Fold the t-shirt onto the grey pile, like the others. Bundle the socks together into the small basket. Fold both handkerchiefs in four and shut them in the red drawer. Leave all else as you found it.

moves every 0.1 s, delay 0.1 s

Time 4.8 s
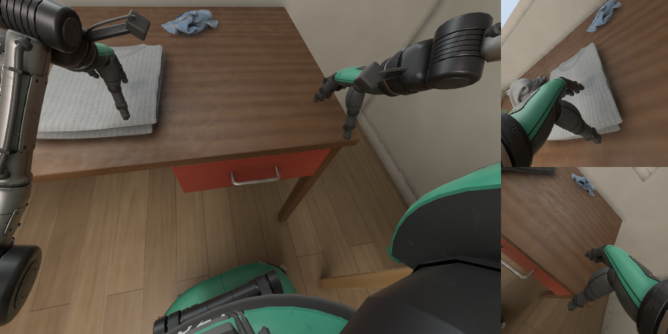C560 R551580333500600499463501593096t515488623i521606624m504606625r487607622l472604602e602476261 L436581339501600500536499407096t515512623i521394624m504394625r487393622l472396602e421579250 E479548

hold
E510494
E535481
E569462
E599445
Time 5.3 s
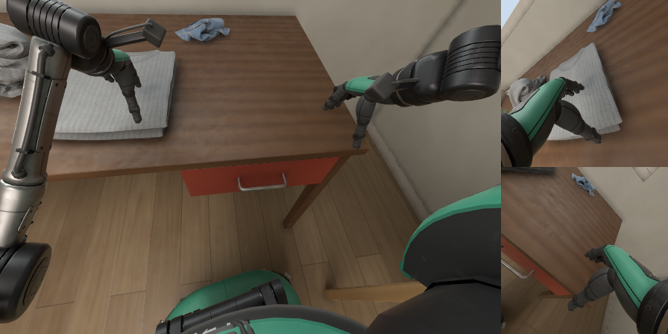C558 R559580328500600499470501596096t515488623i521606624m504606625r487607622l472604602e604477252 L445582343501600500529500404096t515512623i521394624m504394625r487393622l472396602e423580255 E483546

E617435
E617435
E599445
E565464
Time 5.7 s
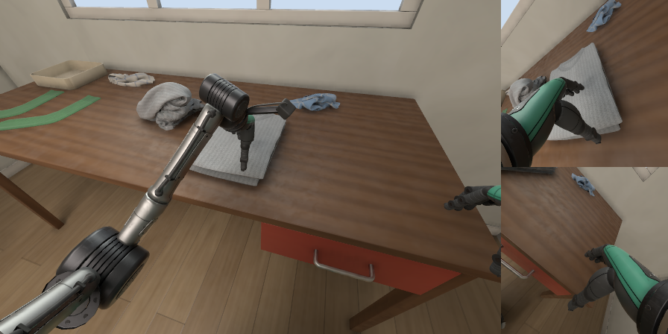C543 R598586287499600499517501599096t515488623i521606624m504606625r487607622l472604602e604482199 L503587352500600499483500402096t515512623i521394624m504394625r487393622l472396602e443585284 E510530

hold
hold
hold
hold
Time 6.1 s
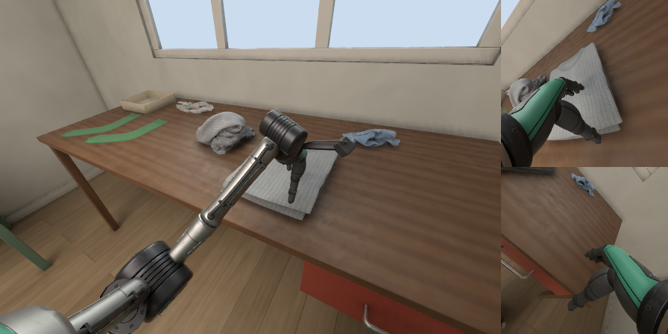C537 R606588269499600500533501595096t515488623i521606624m504606625r487607622l472604602e598484182 L523589349500600499467499406096t515512623i521394624m504394625r487393622l472396602e453587291 E520525

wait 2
E501500
E514501
E541505
E575508
E605512
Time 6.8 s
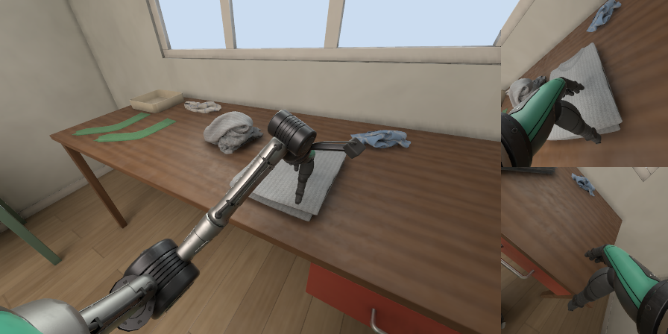C537 R608588263499600500538501593096t515488623i521606624m504606625r487607622l472604602e595484177 L530589348500600499461500408096t515512623i521394624m504394625r487393622l472396602e457587294 E523525

E623514
E623514
E605512
E572508
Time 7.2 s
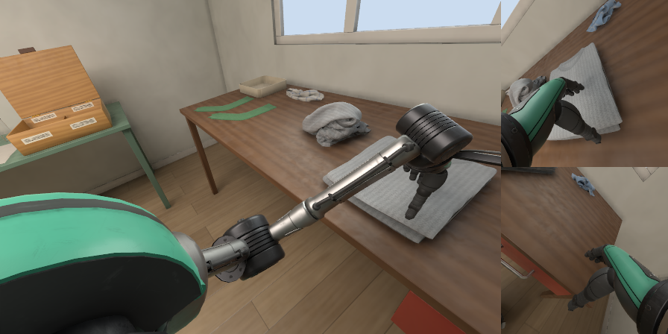C536 R614588210499600500576501565096t515488623i521606624m504606625r487607622l472604602e562485139 L583590321500600499424500436096t515512623i521394624m504394625r487393622l472396602e493588306 E551528

hold
hold
hold
hold
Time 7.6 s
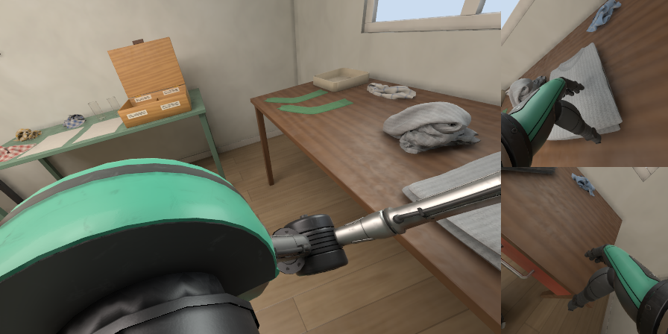C535 R606589183499600500590501544096t515488623i521606624m504606625r487607622l472604602e539485127 L604590298500600499410500456096t515512623i521394624m504394625r487393622l472396602e513588306 E565530

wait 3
E493499
E475499
E448497
E418496
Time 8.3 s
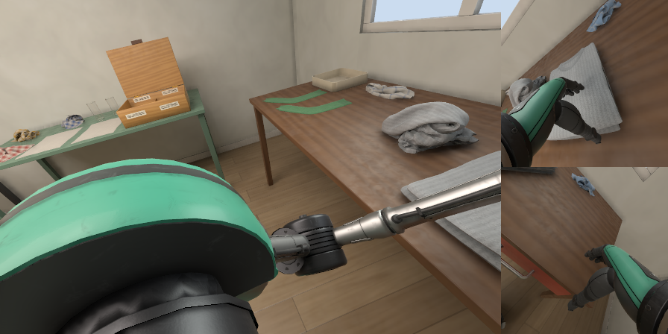C535 R608588186499600500589501546096t515488623i521606624m504606625r487607622l472604602e542485128 L602590301500600499411499454096t515512623i521394624m504394625r487393622l472396602e511588306 E563530

E389494
E365493
E347493
E337492
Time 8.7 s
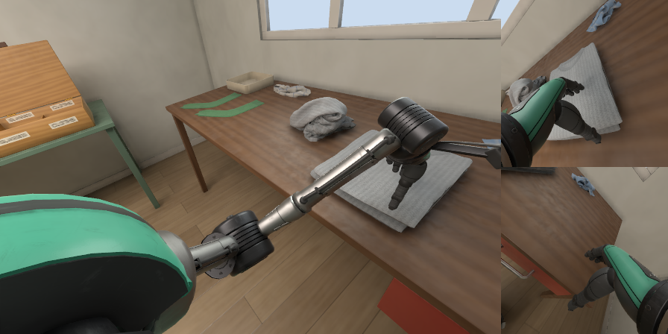C538 R615587233499600500562501579096t515488623i521606624m504606625r487607622l472604602e579484153 L563589336500600499438500422096t515512623i521394624m504394625r487393622l472396602e478587303 E539529

E333492
E338492
E349493
E368493
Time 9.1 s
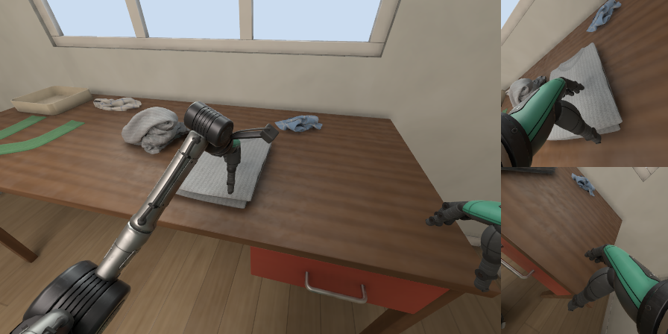C539 R583587305499600499497501600096t515488623i521606624m504606625r487607622l472604602e607483220 L477588350500600500503500400096t515512623i521394624m504394625r487393622l472396602e433586270 E498527

E393495
E423496
E455498
hold
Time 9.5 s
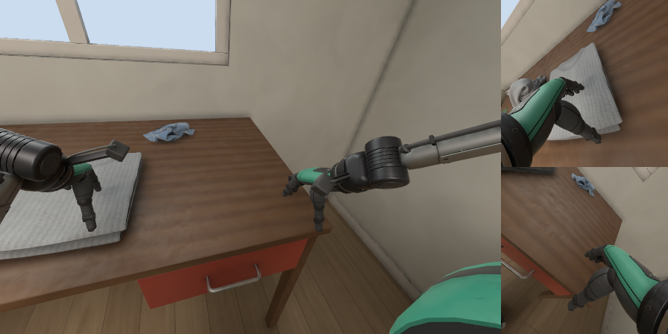C536 R535588334500600499449501586096t515488623i521606624m504606625r487607622l472604602e597485272 L421590323501600500550500414096t515512623i521394624m504394625r487393622l472396602e420588232 E469525

hold
hold
hold
hold
hold
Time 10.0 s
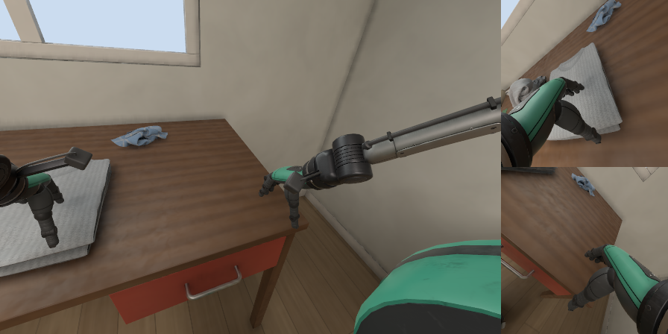C535 R527589337500600499443501582096t515488623i521606624m504606625r487607622l472604602e593485278 L414590317501600500557500418096t515512623i521394624m504394625r487393622l472396602e419588226 E465525

R500499500 L500499500
R500495500e506500499 L500495500e503496500
R500489499e513500500 L500488499e506490500
R501482499501500500500e517497500 L501480499e508482498
R502476499e517493500 L501475499501500501500e508477498
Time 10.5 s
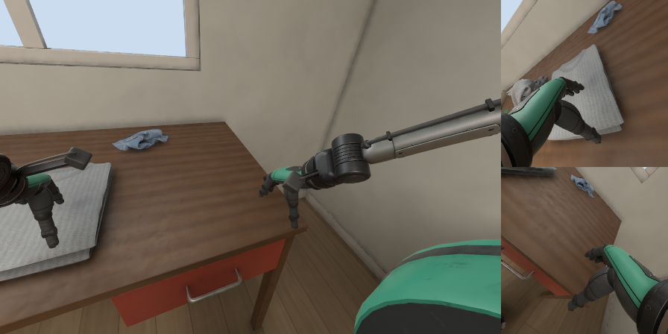C535 R526588338500600499443501582096t515488623i521606624m504606625r487607622l472604602e594488279 L413589318501600500557499418096t515512623i521394624m504394625r487393622l472396602e420589228 E465525

R501472499e515490498 L501472499e507474499
R500475500e513491500 L500476500e507475499
R499480500e512493503 L500480500e506477498
R499481500e511493503 L500481500e506477497
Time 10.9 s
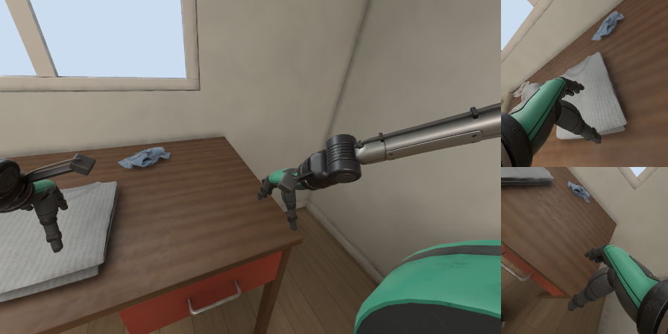C533 R523588342500600500443500582096t515488623i521606624m504606625r487607622l472604602e598495284 L410589322500600501557501418096t515512623i521394624m504394625r487393622l472396602e420590232 E465525

R500480500e511492502 L500480500e506477497
R501479500e510492502 L500479500e505476498
R500480500e509492502 L500481500e505477498
R500481500e508492502 L500481500e505478498
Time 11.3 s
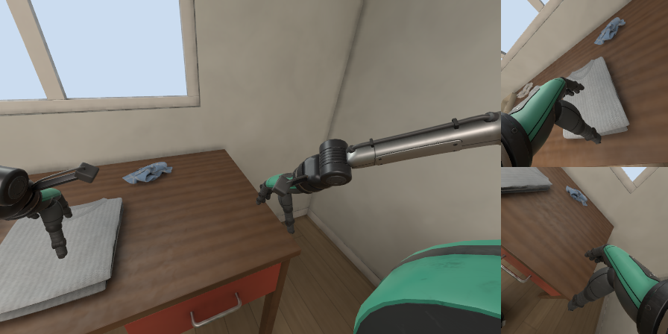C531 R520590346500600500442500582096t515488623i521606624m504606625r487607622l472604602e600502288 L407591326500600501557501418096t515512623i521394624m504394625r487393622l472396602e420590234 E465525

R500481500e508493502 L500482500e505478498
R500481500e508493502 L499482500e505478498
R500481500e508493502 L499481499e506478498
R500480500e507494502 L500481499500500499500e506478499
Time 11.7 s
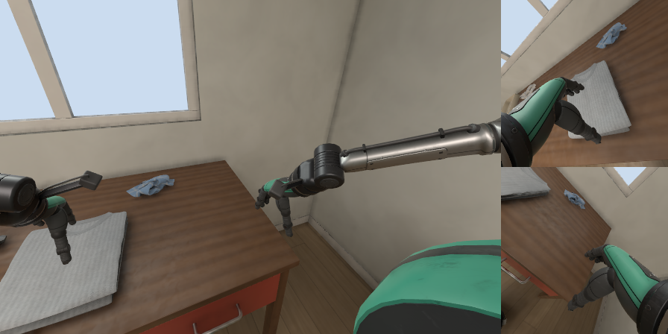C529 R518592349500600500442500582096t515488623i521606624m504606625r487607622l472604602e601509292 L405593328500600500557501418096t515512623i521394624m504394625r487393622l472396602e420590236 E465525

R500482500e507495503 L501484500e506479499
R500488500499500500500e506498504 L500489501499500500500e507482497
Re504502504 Le505490499
L500500500
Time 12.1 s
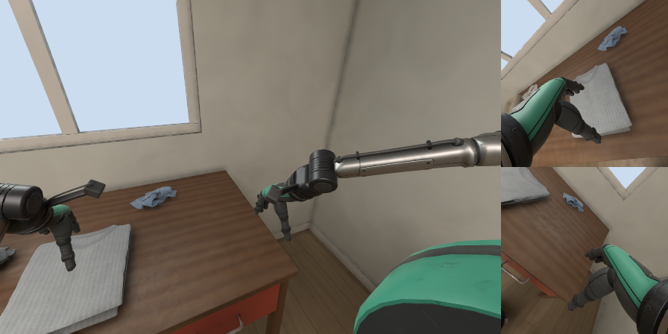C528 R516595351500600499442501582096t515488623i521606624m504606625r487607622l472604602e602516296 L403596331501600500557499418096t515512623i521394624m504394625r487393622l472396602e421591238 E465525

hold
hold
hold
R500499500
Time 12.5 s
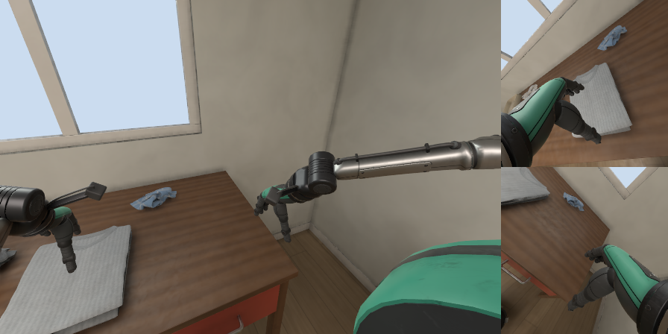C528 R516595351500600499442501582096t515488623i521606624m504606625r487607622l472604602e603517296 L403597331500600499557499418096t515512623i521394624m504394625r487393622l472396602e422590237 E465525

R500499500 B500502500
B501508499
B502515498
B504521497
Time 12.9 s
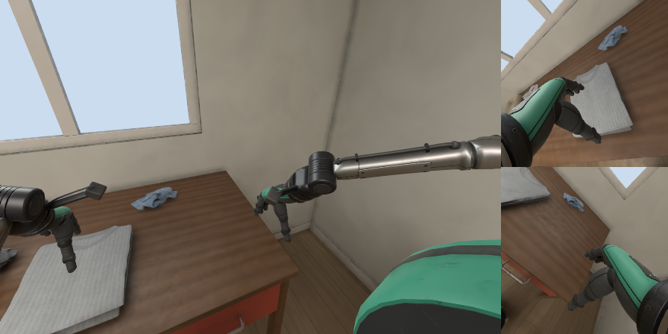C528 R516595351499600499442501582096t515488623i521606624m504606625r487607622l472604602e602517296 L403596331500600499557500418096t515512623i521394624m504394625r487393622l472396602e421590237 E465525

B505527496
B505533495
B506539494
B507544493
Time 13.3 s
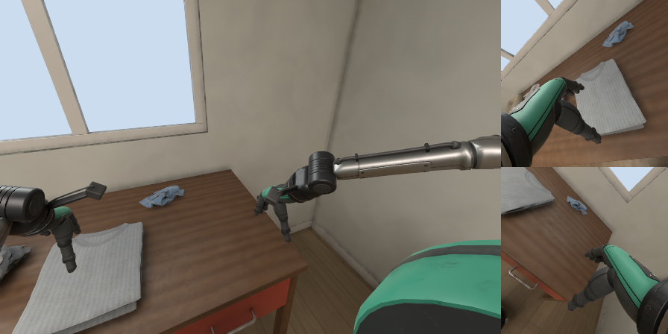C528 R516595351500600499442501582096t515488623i521606624m504606625r487607622l472604602e604517297 L403596331500600499557499418096t515512623i521394624m504394625r487393622l472396602e423590238 E465525

B508549493
B509554492
B510559491
B510563491
